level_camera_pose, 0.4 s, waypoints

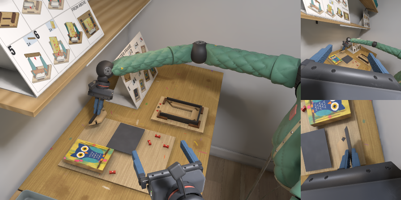R -170 912 1090, -14 89 -43, -96 -1 29, 8. L 72 501 470, -30 7 95, 95 -6 31, 110. Base. Camera 1008, 6 60 80, 100 -10 0
R458728523486589457404499529008 L518625368470507595595494531110 B500500500

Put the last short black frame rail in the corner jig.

R495725541487589457404500529000
